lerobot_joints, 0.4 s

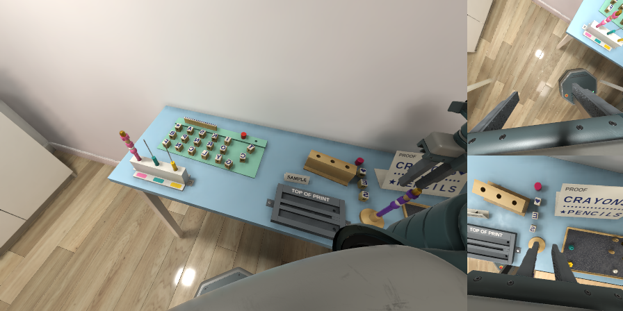R joints 92 123 -94 134 -92 89 -135, 201 -582 168, 0 1 -100, -56 -83 -1, 32. L joints 117 77 -86 117 -69 114 -135, 424 456 390, 0 0 -100, 0 -100 0, 128. Torso joints 834. Base. Camera 122 -26 643, 57 -21 -80, -35 -94 0
{"right_j1.pos": 91.8, "right_j2.pos": 123.2, "right_j3.pos": -93.6, "right_j4.pos": 134.1, "right_j5.pos": -91.8, "right_j6.pos": 89.0, "right_j7.pos": -134.7, "right_grip.pos": 25, "left_j1.pos": 117.4, "left_j2.pos": 76.6, "left_j3.pos": -86.2, "left_j4.pos": 116.8, "left_j5.pos": -69.4, "left_j6.pos": 113.7, "left_j7.pos": -135.1, "left_grip.pos": 100, "t1.pos": 834.1, "forward.pos": 0.0, "left.pos": 0.0, "turn_left.pos": 0.0}

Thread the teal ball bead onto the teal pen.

{"right_j1.pos": 93.6, "right_j2.pos": 133.8, "right_j3.pos": -109.0, "right_j4.pos": 123.7, "right_j5.pos": -101.1, "right_j6.pos": 78.0, "right_j7.pos": -147.8, "right_grip.pos": 25, "left_j1.pos": 117.0, "left_j2.pos": 76.8, "left_j3.pos": -86.4, "left_j4.pos": 117.1, "left_j5.pos": -69.7, "left_j6.pos": 113.3, "left_j7.pos": -135.2, "left_grip.pos": 100, "t1.pos": 837.5, "forward.pos": 0.0, "left.pos": 0.0, "turn_left.pos": 0.0}
